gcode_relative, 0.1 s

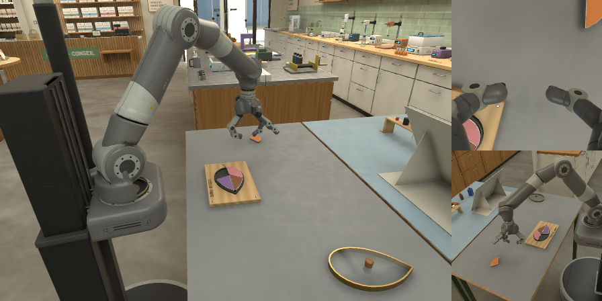R 542 310 84, -1 2 -100, 100 9 -1, 47, tips 0 -36 158, 30 125 157, 0 34 160, -30 125 157. Base. Camera 166 -755 570, 23 87 -44, 96 -27 -3

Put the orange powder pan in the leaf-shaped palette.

G91 G1 X15.8 Y23.2 Z-0.9 A-0.2 B0.1 C0.6 S47.2
